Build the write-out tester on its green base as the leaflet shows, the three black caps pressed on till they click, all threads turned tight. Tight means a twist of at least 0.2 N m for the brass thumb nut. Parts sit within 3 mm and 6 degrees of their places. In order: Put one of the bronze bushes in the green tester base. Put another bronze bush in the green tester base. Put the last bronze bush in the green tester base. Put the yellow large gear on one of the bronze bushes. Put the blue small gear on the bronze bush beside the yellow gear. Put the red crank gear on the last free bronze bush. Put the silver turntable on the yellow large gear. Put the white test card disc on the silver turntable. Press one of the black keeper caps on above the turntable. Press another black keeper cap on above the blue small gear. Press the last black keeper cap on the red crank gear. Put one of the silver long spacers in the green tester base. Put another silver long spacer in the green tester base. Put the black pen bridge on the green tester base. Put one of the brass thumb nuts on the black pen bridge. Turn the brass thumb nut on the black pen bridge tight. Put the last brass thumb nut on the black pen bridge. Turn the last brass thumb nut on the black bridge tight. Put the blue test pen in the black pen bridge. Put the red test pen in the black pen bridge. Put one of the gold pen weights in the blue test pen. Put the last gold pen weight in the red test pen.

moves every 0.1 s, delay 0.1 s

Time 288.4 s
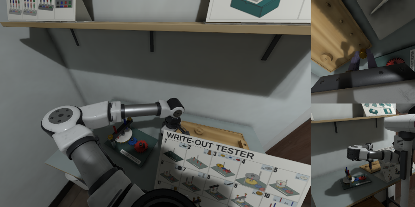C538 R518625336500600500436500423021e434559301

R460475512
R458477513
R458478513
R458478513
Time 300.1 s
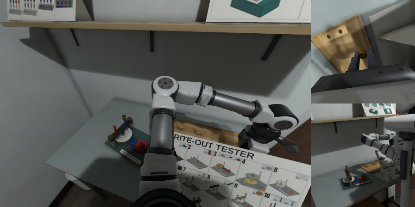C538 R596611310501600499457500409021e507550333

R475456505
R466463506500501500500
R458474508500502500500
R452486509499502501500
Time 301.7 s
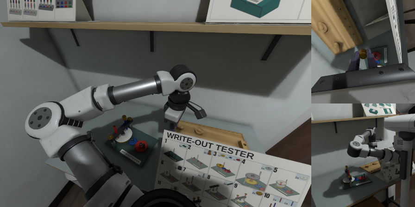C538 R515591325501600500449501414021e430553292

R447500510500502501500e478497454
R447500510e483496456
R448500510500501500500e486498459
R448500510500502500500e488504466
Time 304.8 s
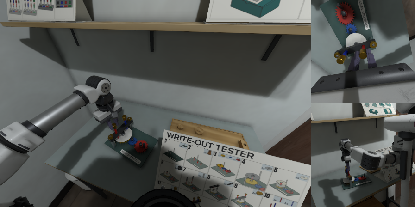C538 R450606339501600501442501418021e417559254

hold
hold
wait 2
R500501500500500500511
hold
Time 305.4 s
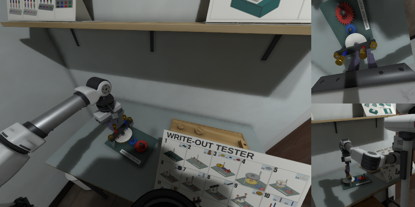C538 R450606339501600501442501418021e417559255

hold
hold
hold
hold
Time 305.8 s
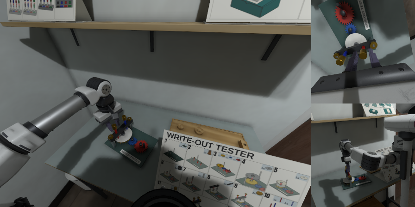C538 R450607339501600501442501418032e417559254

R499495500
R499487500
R500486500
Re498510504
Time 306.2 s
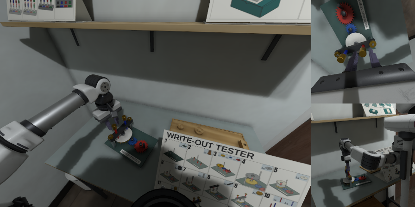C538 R450603339501600501442501418032e417557254

Re496521506
R500500500500500500528e496522505
R497493495e499503496
R493484487e502482483
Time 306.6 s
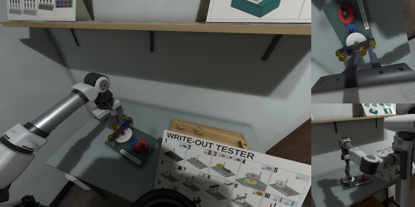C538 R449601338501600501442501418033e416564255

R487481477e504474469
R482483470e502488464
R481486467e500504466
R482488468
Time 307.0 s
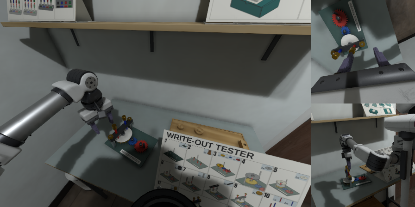C538 R442594326500600502442502418060e417559241

R485490473
R488491479
R491494484
R494496490
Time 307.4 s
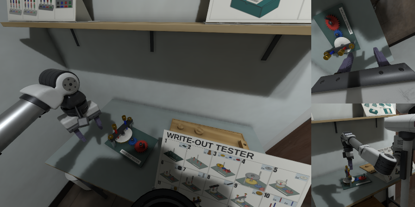C538 R437590316500600502442501418060e418560231

R496498495
R498499498
hold
hold
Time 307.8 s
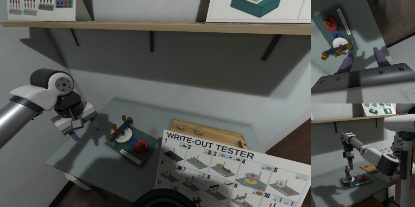C538 R436589315500600501442501418060e418560230

hold
hold
hold
hold
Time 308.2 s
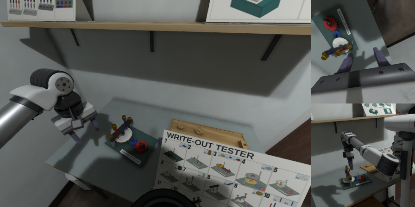C538 R436589315500600501442501418060e418560230

hold
hold
hold
hold
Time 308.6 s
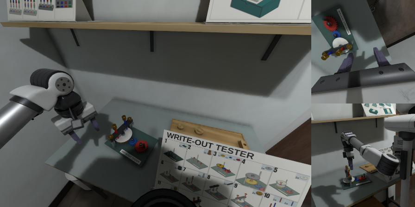C538 R436589315500600501442501418060e418560230

done
